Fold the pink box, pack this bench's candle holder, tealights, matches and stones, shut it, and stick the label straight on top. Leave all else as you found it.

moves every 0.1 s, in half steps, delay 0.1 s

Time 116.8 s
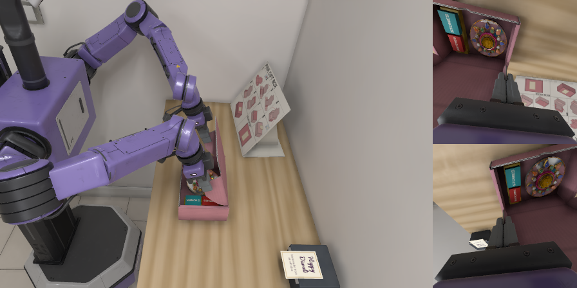C543 R505673386546589500502499600006e426606323 L504673436546589502493501600006e441597504

R467554503502502441500e480530464 L466552496500498441500e470460441
R476544503503498451500e493530474 L476544498499502452500e480474440
R487528504503498470500e499522484 L486528497500502470500
hold
R500502503
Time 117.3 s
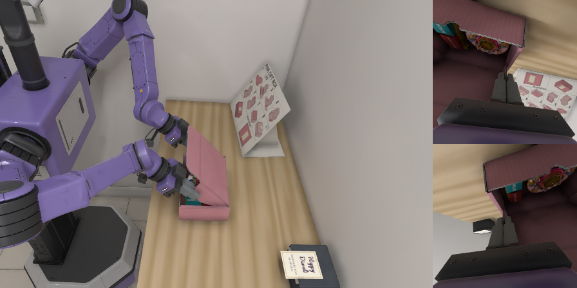C543 R499682386574567501503495600005e424611317 L498682435575567502493505600006e436591495

hold
hold
L500500500499500501540
L500500500499500501540
L501500501500500500540
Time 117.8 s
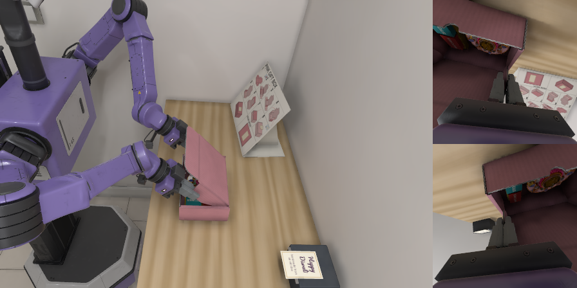C543 R499682386574567501503495600005e424611317 L498682435575567502493505600042e436591495

L501500501501500501540
L501500501501500501540
L500500500500500500518
L500500500
hold
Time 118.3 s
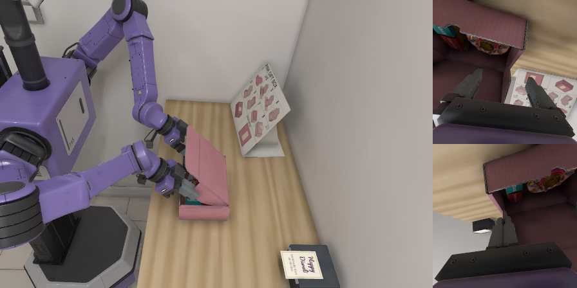C543 R499682386574567501503495600005e424611317 L498682435574567502493505600093e436591495

L487488501
L462466500
L443442498510506502500
L439430493528518504500e451462512
L451428488546530506500e460470510
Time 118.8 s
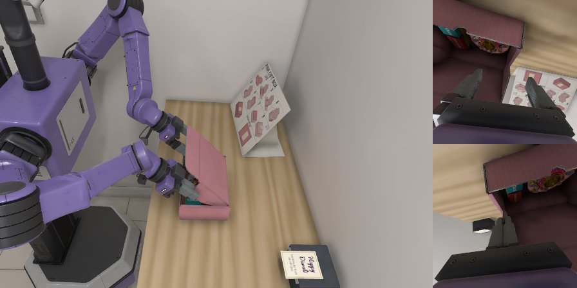C543 R499682386574567501503495600005e424611317 L492675435574567503495502600093e429586497

L467428484558538509500e474480505
L482428481563544512500e484488501
L494428479565546514500e494496497
L504428472563546515500e503504492
L511424468562546517500e512508486
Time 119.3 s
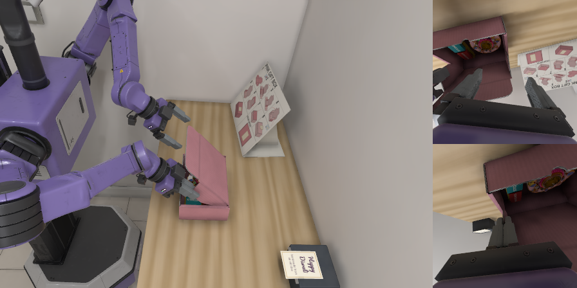C543 R499682386574567501503496600005e424611317 L486659431571570511526460588093e426583497

L521424461559548522500e523514481
L531422457556552525500e531520477
L546426450548556529500e541532471
L559430443541558533500e548542461
L570442438531560537500e559554451
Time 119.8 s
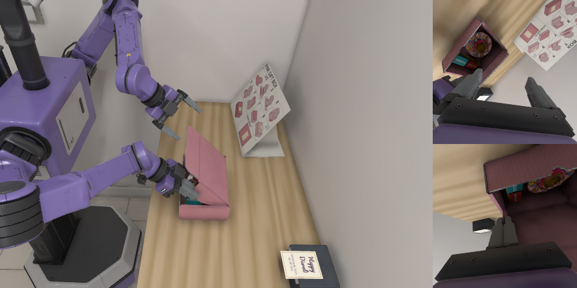C543 R499682386574567501503496600005e424611317 L492642422562577515564439547093e433589491

L582458433523562536500e562566440
L591486430513558532500e560578429
L595518429506548524500e549586411
L570548438501532516500
L523570454
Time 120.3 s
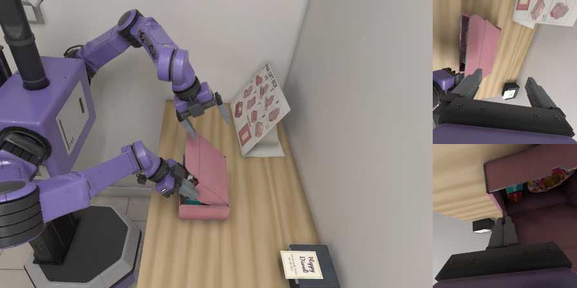C543 R499682386574567501503496600005e424611317 L510637407545589504589455506093e445605474

L480570472
L457558488
L459538497
L475520499
hold
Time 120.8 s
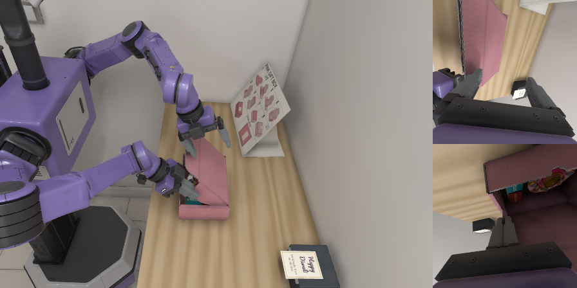C543 R499682386574567501503495600005e424611317 L506650402544590502590456503093e446606477

hold
hold
R501502501500500500540
R501502501500500500540
R501500501500500500540
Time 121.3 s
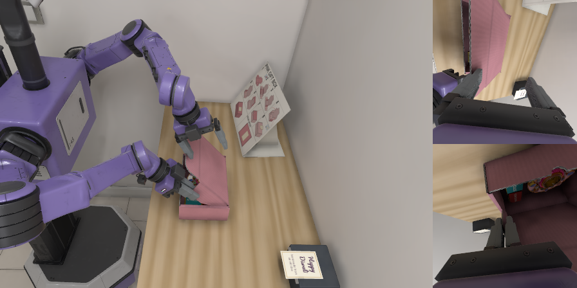C543 R499682386574567501503496600041e424611317 L506650402544590502590456503093e446606477

R500498500500500500539
hold
hold
R497496500
R475478499
R450456499499498501500
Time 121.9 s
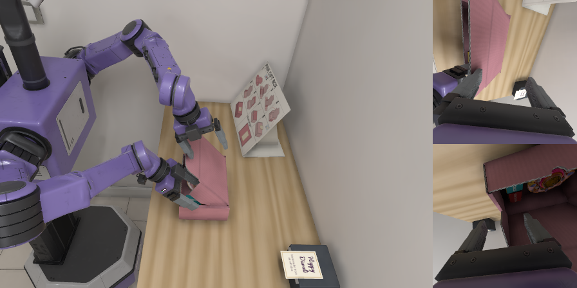C543 R499682386574567501503496600080e423610317 L506650402544590502590456503093e446606477

R435438497495490510500
R435430495494478520500e425504460
R442426491490468528500e431530452 Le504506504
R450420487490462531500e445550452
R461412479490458534500e460550463
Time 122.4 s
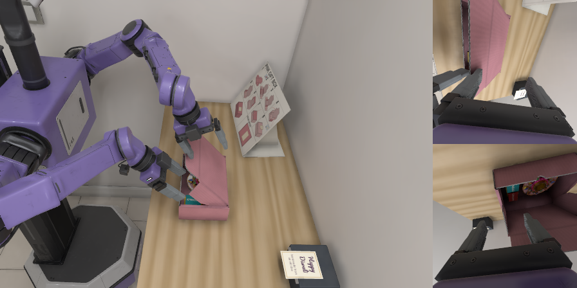C543 R486668385566575507490500599080e408613308 L506650402544590501590456503093e447606477

R472402469490452534500e470532476
R489392459493444534500e482512489
R508388447493438531500e499494501
R541412438496436528500
R568450435496434522500
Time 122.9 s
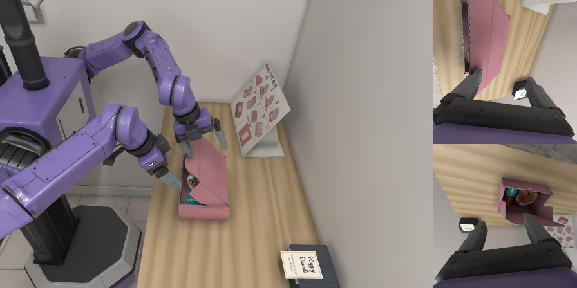C543 R483645376539589523452499588080e405616305 L506650402544590502590456503093e447606477

R586514448496432517500
R586568467498430510500 L496504501
R574610489498430504500 L475528499
R561628504499432501500 L450554499
R543636517499432496500 L436578499
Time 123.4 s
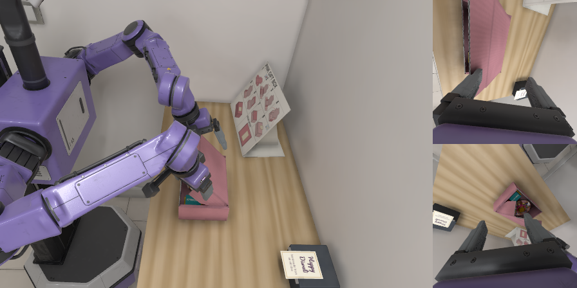C543 R500654368513593535414493551080e420617311 L503653402544590501590456503093e446606479

R531638528499432493500 L439590499e508506517
R521638538499432490500 L449596501e511516509
R515632543499436487500 L459602500e514524503
R510612543499456490500 L470604500e514526495
R503586538500478494500 L479604501e516532491
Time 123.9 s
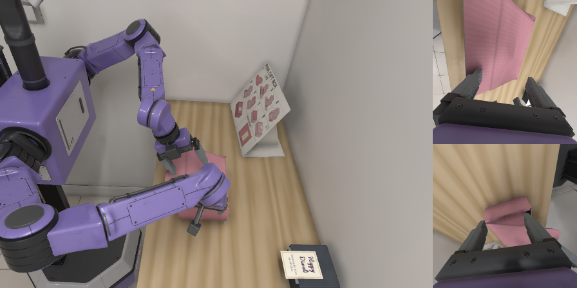C543 R506684375499593538400499502080e432627316 L492673401544590501590456503093e449609481

R499564531 L487590501e515532489
R498552524 L493576501e513530491
R499532517 L503564500
L503558500
L489548500500500506500
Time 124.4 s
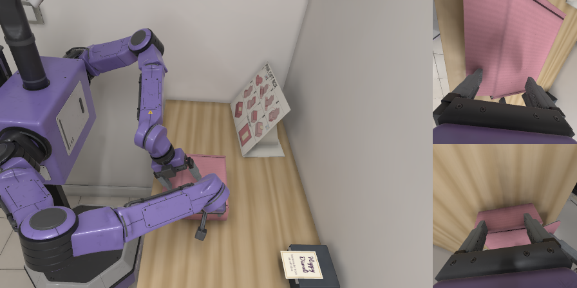C543 R506694380500593538400501497079e435629318 L490691401544590501590456503092e451615478

L472530502500500508500
L460510501501500510500
L457496501501500510500e498494504
L470494500
hold
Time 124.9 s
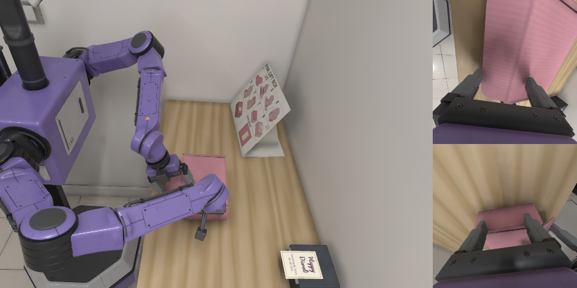C543 R506694380499592538400501497079e435630318 L482695401538592501592462503093e452615479

L499498501
hold
hold
hold
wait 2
L504500502
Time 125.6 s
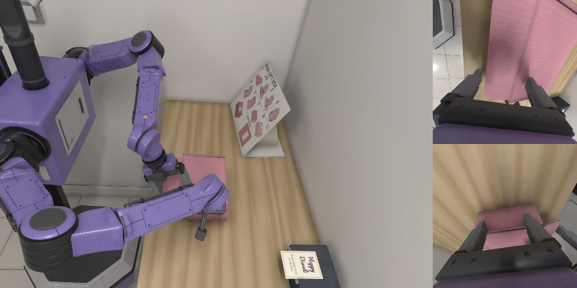C543 R506694380499592538400501497079e435629318 L481694401538593501593462503093e451614479

hold
hold
hold
R498518504 L504500507500502494500
R498522504 L508500512499504490500
L521494511499504487500
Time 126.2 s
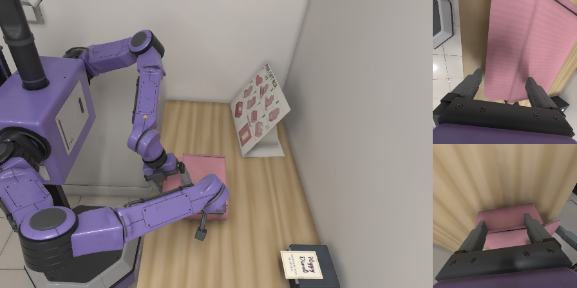C543 R506694380499592538400501497079e435630318 L482694402541591501591459502093e451614479

L532488506500502489500
L540480502500500489500
L542474502500500489500
L544472500
L547474500e503504506
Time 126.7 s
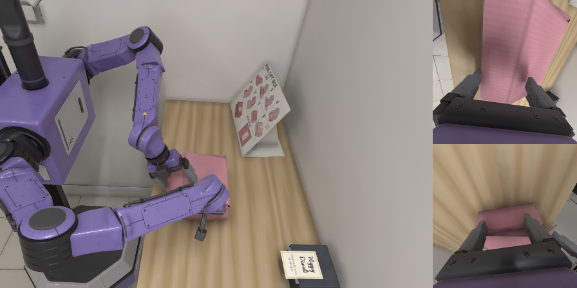C543 R506694380499592539400501497079e435630318 L488690403547588501588453501094e450612480

L550476501500500500500e507512507
L550482501500500503500
L552486501
L550492501
L537496501
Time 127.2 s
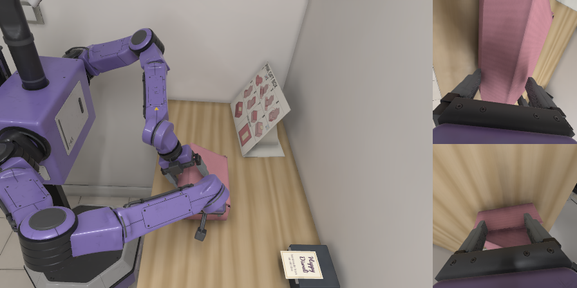C543 R506694380499592539400501497079e435630318 L497685403546589501589454501094e452614480

R498522504
hold
hold
L508508500498500515500
L511516500499500531500
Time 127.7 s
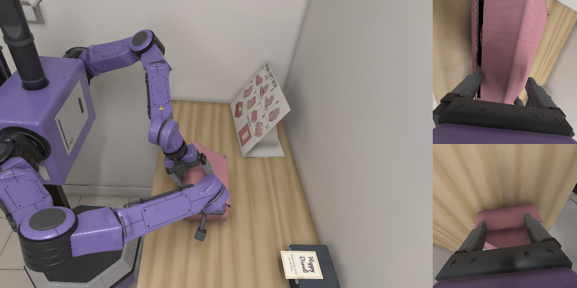C543 R506694380499592539400501497079e435630318 L499685403544590501590456501094e452615480

L511522500500500541500
L508526500500500541500e515550486
L503526500498500542500e513550482
L494530500498500542500e511550479
L483536499501500540500e506544483
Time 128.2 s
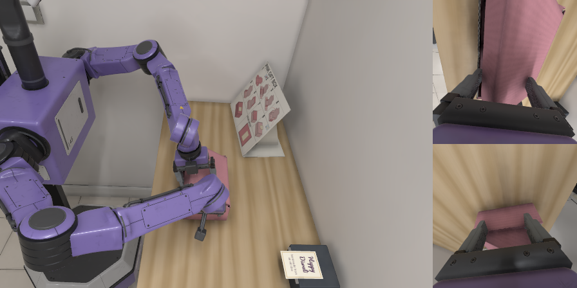C543 R506694380500592539400501497079e435630318 L500689403516599500599484501094e455624478

L476532500500500533500e506532489
L467532500500500524500
L467528500
L476522500500500508500
R498516504 L486510499
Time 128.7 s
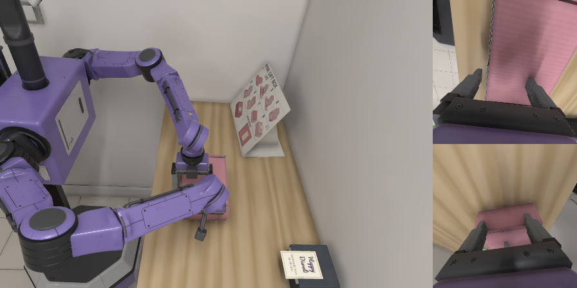C543 R506694380499592539400501497080e435630318 L494693403503600500600497502094e456628477

R498488504 L490480501
R500456500494500497500 L490452501
R507424478487506480500 L501422510e493466510
R515410448478512458500 L512414522499500499500e494466517
R529428416470518444500 L535426544499500496500e497474532
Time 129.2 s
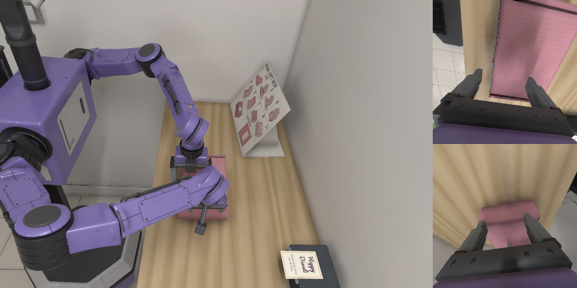C543 R507684377510594532401511500080e430625315 L494683405501600500600499502093e454622479

R544454397467518438500 L560450565497500494500e502486544
R561482392467520438500 L580476581e508502544
R571500400469520439500 L588492587500500500500e510514534
R574516415468520442500 L588506587501500504500e510526520
R574524429470520446500e498526491 L583512581504500507500
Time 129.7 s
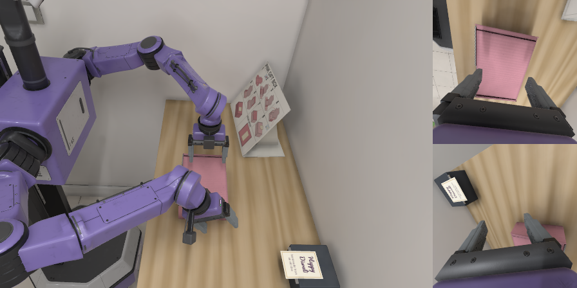C543 R520679355556583505417555505080e419627307 L510676421503600499600497502093e456623487

R576532446471518451500 L557512556
R580536457472518452500 L529508528
R585538468472518452500
R589536475475518452500
R593528480482512465500
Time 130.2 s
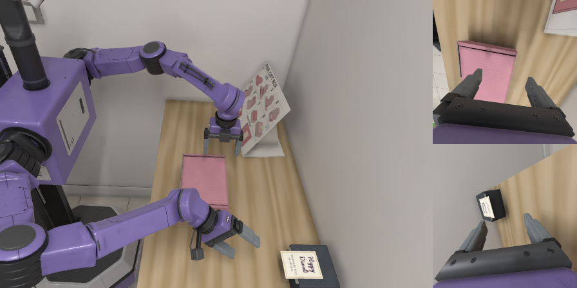C543 R538686345581556480443582501080e427631311 L517678428500600500600500502093e457626486

R590522482
R561512487
R529506493
hold
hold
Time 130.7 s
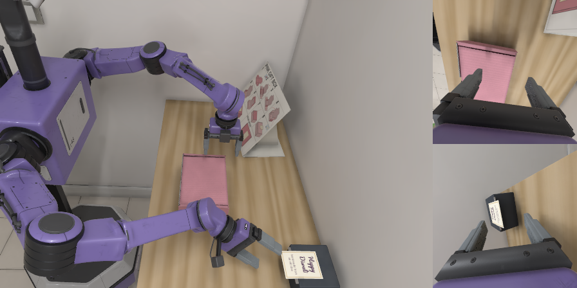C543 R550689343584548476450587498080e435633317 L517678428500600500600500502093e457626486

hold
hold
hold
R500502500 L499500499
R501502501 L497500497
hold
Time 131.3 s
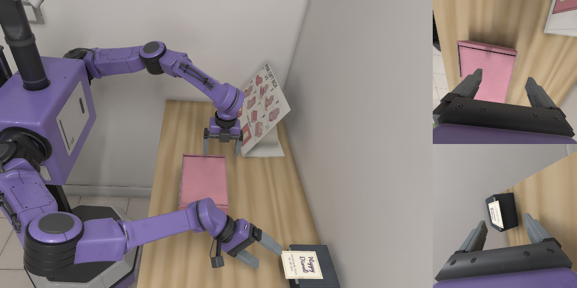C543 R550689343584548476450587499080e435633317 L517678428500600500600500502093e457626486

hold
R500500500
hold
hold
R527504494500500500460e514508512
R551506488e531512528
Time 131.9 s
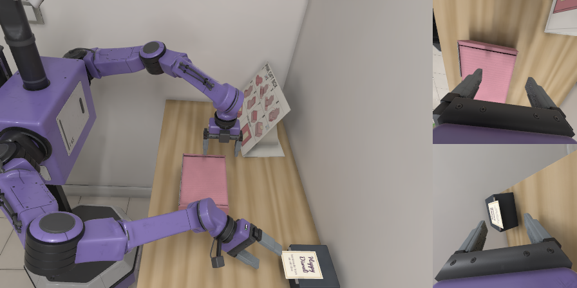C543 R551689343584548476450587499062e436633318 L517678428500600500600500502093e457626486

R567508484e541514538
R561506487
R541502492
hold
hold
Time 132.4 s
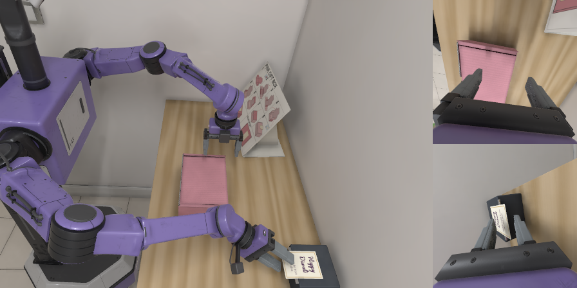C543 R563691340584548476450587499040e443635325 L517678428500600500600500502093e457626486

hold
hold
R500496500500500500460
R500494500
R500492500
R499488501
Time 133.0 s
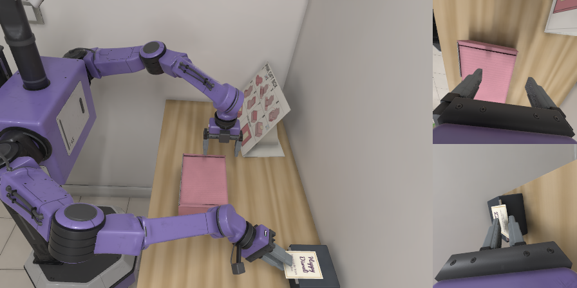C543 R563689340585548476451587499001e443635325 L517678428500600500600500502093e457626486

R496480501
R497458500 L500500500
R500438500
R499432501
R499434501
